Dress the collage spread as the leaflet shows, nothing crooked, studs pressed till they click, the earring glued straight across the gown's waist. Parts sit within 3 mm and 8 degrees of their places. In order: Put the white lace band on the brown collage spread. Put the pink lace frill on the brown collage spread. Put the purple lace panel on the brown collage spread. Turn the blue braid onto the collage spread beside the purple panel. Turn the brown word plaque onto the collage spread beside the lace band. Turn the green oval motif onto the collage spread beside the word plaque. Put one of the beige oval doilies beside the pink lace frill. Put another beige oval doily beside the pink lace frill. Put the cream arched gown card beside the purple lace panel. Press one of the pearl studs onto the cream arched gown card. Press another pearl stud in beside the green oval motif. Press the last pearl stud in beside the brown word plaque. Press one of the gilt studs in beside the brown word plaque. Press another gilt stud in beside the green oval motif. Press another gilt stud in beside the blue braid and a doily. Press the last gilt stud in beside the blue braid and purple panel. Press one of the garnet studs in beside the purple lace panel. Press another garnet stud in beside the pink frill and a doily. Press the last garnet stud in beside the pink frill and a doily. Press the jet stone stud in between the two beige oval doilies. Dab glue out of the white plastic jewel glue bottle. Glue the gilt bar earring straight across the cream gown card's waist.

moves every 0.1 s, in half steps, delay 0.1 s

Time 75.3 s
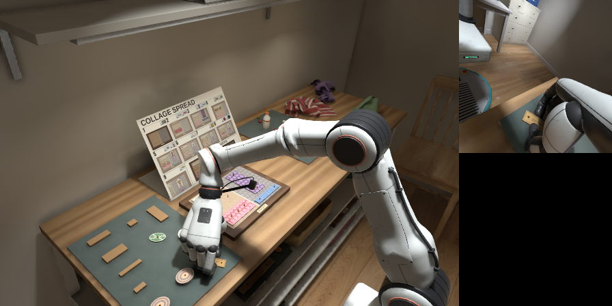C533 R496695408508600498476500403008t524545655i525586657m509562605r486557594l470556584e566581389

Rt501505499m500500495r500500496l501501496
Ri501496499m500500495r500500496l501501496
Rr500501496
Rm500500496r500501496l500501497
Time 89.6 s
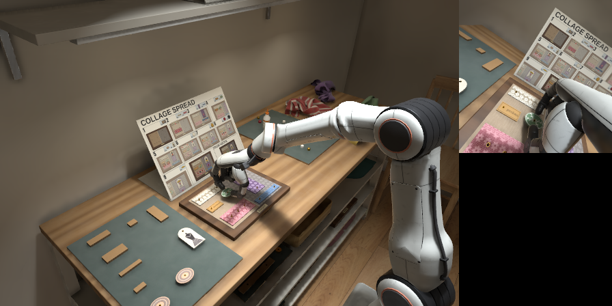C533 R505687475495600494424500565015t524541655i524591657m509564589r485561580l468560572e587573385

hold
hold
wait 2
R503500499
R503502499499500502500
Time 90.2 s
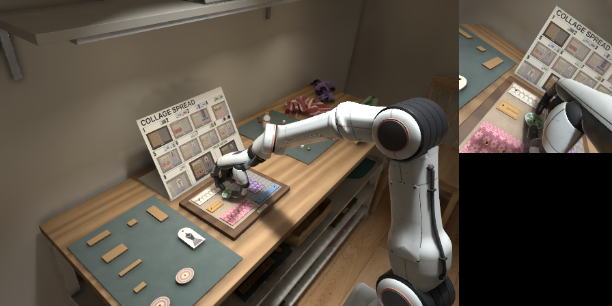C533 R505688475495600494424500565015t524541655i524591657m509564589r485561580l468560572e586573386

R502502501498500503500
R502502501498500503500
R500502500
R501504498
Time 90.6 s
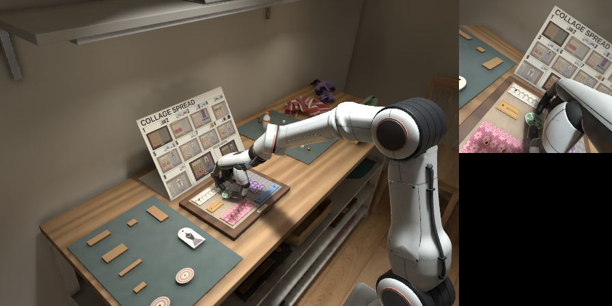C533 R505688475493600493424499565015t524541655i524591657m509564589r485561580l468560572e586573387

R501506498
R501504498
R501502498
hold
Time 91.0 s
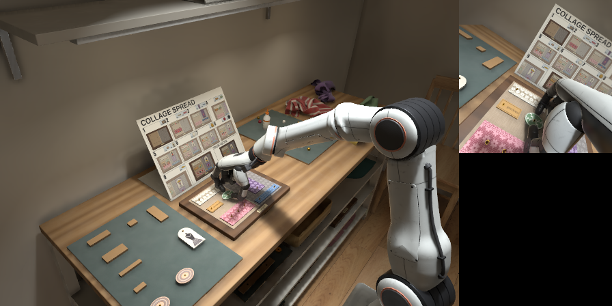C533 R505689475493599493424499565015t524541655i524591657m509564589r485561580l468560572e586574388

hold
hold
R501502498t500503499i500497499
R501504498499500502500t500501500i500499500
R501504498t500499500i500501500
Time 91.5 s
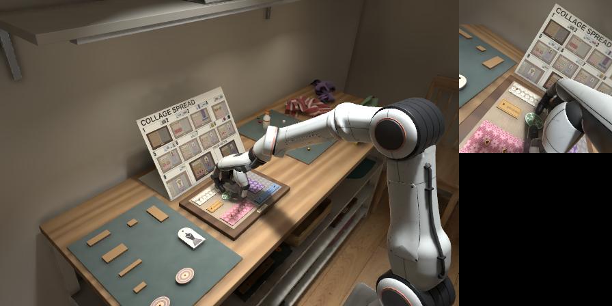C533 R505690475493599493424499565015t524541655i524591657m509564589r485561580l468560572e586574388

Rt500498500i500502500
Rt500497500i500503500
Rt500497500i500504500m500498506r500497504l501497503
Rm500499508r501496505l500498503
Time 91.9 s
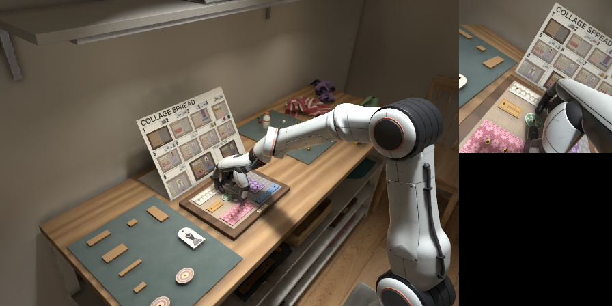C533 R505691475492599492424499565018t524540655i524593657m509564589r485561580l468560572e586574388

Rm500499508r500499507l500498506
R501488496t499497500i499503500m500500509r500499505l501499504
R498470489t499497500m500499507l502497505
R491460470m500499506r500500503l502498505
